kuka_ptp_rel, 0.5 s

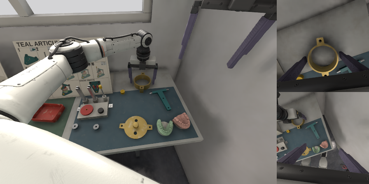R joints 121 14 -94 70 -63 104 -122, 479 -61 302, 0 0 -100, 0 -100 0, 128. L joints 84 21 -87 57 85 -87 52, 602 177 24, 1 0 -100, 28 -96 0, 128. Torso joints 301. Base. Camera 143 28 468, 62 24 -75, 36 -93 0

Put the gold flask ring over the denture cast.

L: PTP_REL {A1 -0.03, A2 0.01, A3 0.05, A4 0.04, A5 -0.04, A6 0.01, A7 0.00}
L: GRIP(97.6)
